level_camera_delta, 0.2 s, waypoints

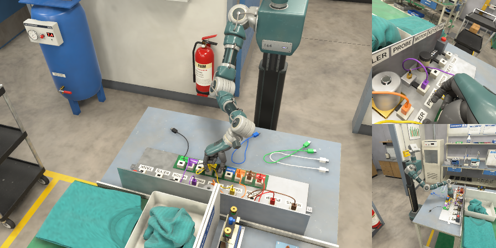R 55 1113 918, -5 95 -31, -99 0 16, 19, tips 15 23 124, 15 71 125, 6 43 74, -10 40 66, -21 39 61. Base. Camera 2003, -4 68 73, 100 5 0

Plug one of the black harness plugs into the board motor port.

R514487522477510505501t500500500i500500500m500500500r500500500l500500499 B500500500
